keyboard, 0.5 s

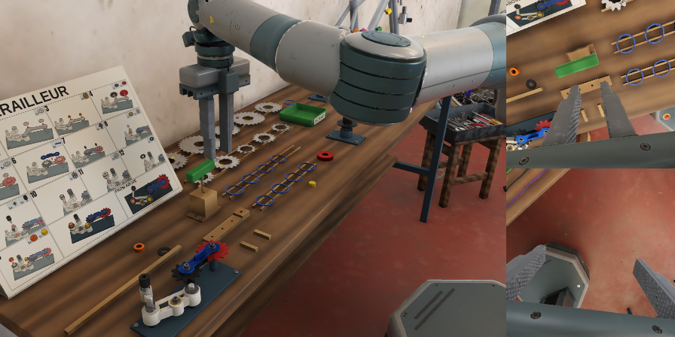R 820 314 1559, 0 100 0, 98 0 17, 128. L -67 390 829, -1 100 -1, 71 1 71, 30. Base. Camera 1323, 0 46 89, 100 0 0

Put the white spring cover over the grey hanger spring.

L> d80 r4 w86 q1
